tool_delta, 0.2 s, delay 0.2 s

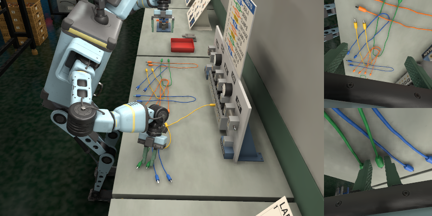R -38 894 804, -17 87 -46, 94 0 -35, 24. L 19 673 1689, 0 94 -35, 100 1 1, 110. Base. Camera 912, 1 60 80, 100 -2 0

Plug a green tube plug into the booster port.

R501503502499500501476 L500500500 B500500500
